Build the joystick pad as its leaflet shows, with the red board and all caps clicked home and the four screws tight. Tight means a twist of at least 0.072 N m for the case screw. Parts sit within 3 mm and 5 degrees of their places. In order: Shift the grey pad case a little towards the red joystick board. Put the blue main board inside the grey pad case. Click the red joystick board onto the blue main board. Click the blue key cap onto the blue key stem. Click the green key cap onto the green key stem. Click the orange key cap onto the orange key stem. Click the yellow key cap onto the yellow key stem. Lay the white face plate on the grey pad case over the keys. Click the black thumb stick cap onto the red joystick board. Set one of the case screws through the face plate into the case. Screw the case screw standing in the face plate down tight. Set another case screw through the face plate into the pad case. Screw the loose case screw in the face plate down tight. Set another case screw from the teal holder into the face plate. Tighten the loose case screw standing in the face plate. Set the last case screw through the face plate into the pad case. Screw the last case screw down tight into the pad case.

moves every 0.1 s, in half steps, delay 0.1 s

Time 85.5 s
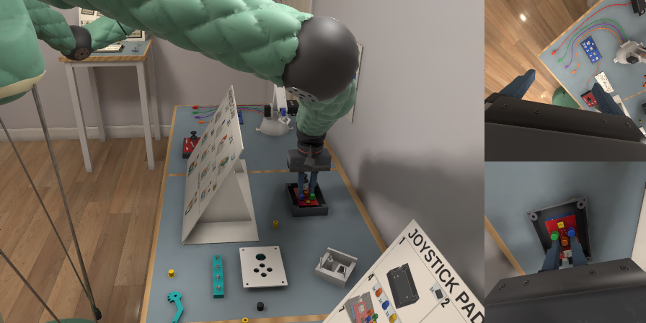C529 R550667505500600500400500491018e529541401 L465598670501600502571501429110e358590619

hold
hold
hold
hold
R496480501500500500503
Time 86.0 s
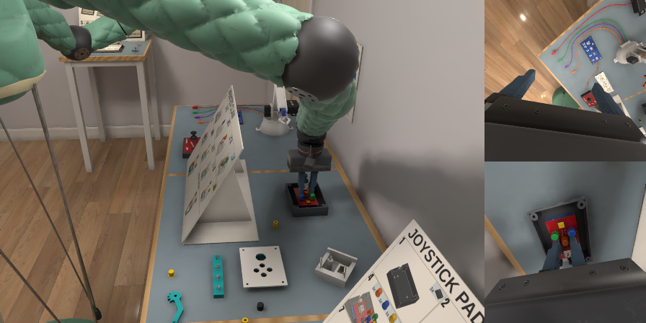C529 R549667505500600500400500491019e529541402 L465598670501600502571501429110e358590619

R495462497
R489444480502504500500
R477440458500508500500
R463454433500514500500
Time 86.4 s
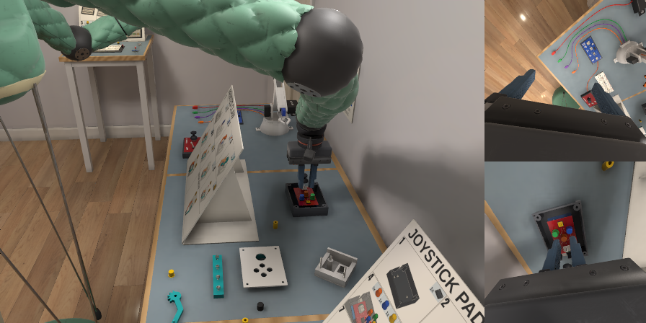C529 R546656499500600500400500496019e527535393 L465598670501600501571501429110e358590619

R452472415500518500500
R450488405500520500500
R449494403500520500500e476474438
R450498407500520500500e476474444
